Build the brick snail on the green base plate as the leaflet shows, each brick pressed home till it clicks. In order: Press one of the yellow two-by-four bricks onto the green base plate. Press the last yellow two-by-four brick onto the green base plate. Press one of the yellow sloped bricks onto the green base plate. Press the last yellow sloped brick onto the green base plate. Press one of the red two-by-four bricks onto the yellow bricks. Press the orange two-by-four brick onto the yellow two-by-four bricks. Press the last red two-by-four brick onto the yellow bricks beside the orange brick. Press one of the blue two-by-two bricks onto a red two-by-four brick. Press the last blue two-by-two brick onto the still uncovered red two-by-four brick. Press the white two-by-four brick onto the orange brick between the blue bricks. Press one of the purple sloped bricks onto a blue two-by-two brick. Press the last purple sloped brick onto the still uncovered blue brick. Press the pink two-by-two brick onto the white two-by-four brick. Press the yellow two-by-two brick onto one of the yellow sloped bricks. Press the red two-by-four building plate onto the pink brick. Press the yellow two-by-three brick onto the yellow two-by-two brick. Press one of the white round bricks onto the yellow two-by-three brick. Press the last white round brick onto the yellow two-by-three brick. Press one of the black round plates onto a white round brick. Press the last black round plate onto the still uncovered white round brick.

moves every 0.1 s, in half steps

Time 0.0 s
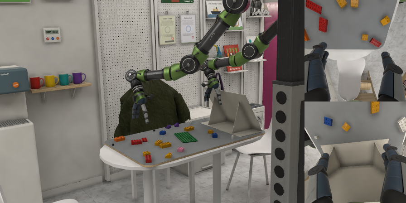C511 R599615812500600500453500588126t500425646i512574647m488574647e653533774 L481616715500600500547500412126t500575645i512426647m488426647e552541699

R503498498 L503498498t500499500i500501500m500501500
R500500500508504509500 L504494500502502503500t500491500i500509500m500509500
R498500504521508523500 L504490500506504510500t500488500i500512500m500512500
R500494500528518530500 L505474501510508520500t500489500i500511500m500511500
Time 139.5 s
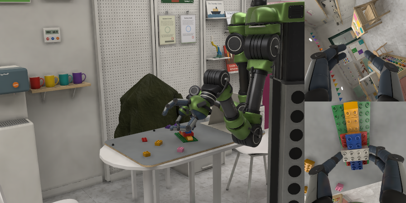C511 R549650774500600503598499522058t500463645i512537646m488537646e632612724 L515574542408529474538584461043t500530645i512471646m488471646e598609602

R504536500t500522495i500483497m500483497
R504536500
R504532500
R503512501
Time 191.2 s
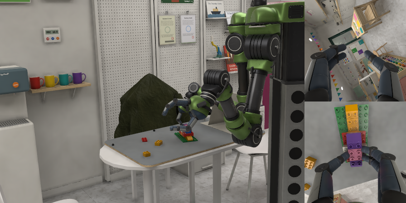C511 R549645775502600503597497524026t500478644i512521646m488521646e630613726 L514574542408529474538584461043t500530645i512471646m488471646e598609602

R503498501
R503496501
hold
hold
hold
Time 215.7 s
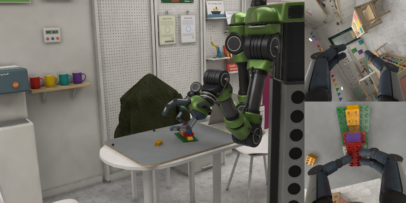C511 R550644775497600502597502526015t500484628i512516630m488516630e631612724 L514574542408529474538584461043t500530645i512471646m488471646e598609602

Rt500503499m500497499
R504528500t500503500m500497500
R503512501
R503498501
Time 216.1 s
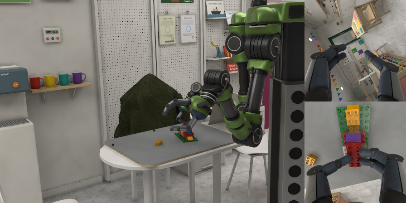C511 R550644775497600502596503526015t500484627i512516629m488516629e631612724 L515574542408529474538584461043t500530645i512471646m488471646e598609602

R501494502
hold
hold
Ri500496498
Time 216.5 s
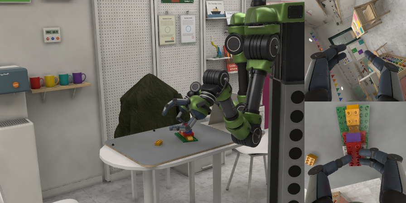C511 R550644775498600501597502526015t500484629i512516631m488516630e631613725 L514574542408529474538584461043t500530645i512471646m488471646e598609602

Rt500502499i500497498m500498499
Ri500497499
Rt500501500i500499500m500499500
Rt500501500i500500501m500500501
Rt500498500i500502500m500502500
Rt500497500i500503500m500503500
Rt500495500i500505500m500505500
Rt500493500i500507500m500507500
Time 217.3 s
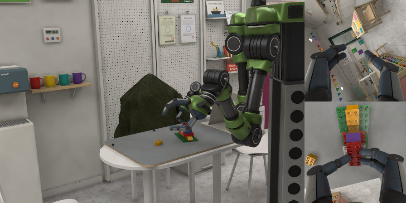C511 R550644775498600501597502526020t500481629i512518631m488518631e631612725 L514574542408529474538584461043t500530645i512471646m488471646e598609602

Rt500494500
hold
Rm500502500
hold
R503492501i500500499
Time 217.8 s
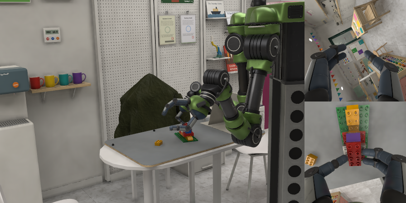C511 R550644775498600501597502526031t500475629i512524631m488524631e631612725 L514574542408529474538584461043t500530645i512471646m488471646e598609602

R503476501
R501460502
R501452502
R503458501
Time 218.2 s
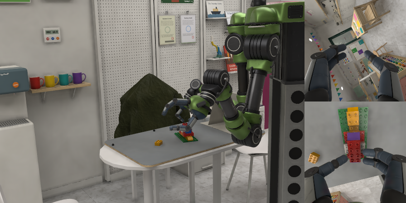C511 R550639775498600502597502526031t500475629i512524630m488524631e629613726 L514574542408529474538584461043t500530645i512471646m488471646e598609602

R503472501
hold
hold
hold
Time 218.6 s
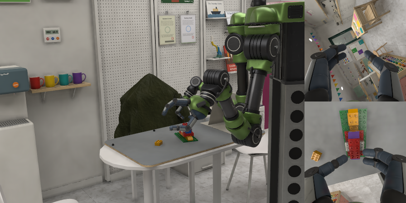C511 R550635775498600501597502526031t500475629i512524630m488524631e628613727 L514574542408529474538584461043t500530645i512471646m488471646e598609602

hold
Rt500498502i500502502m500502502
Rt500487511i500513511m500512510
Rt500469517i500531517m500531517
Rt500458514i500539514m500539514
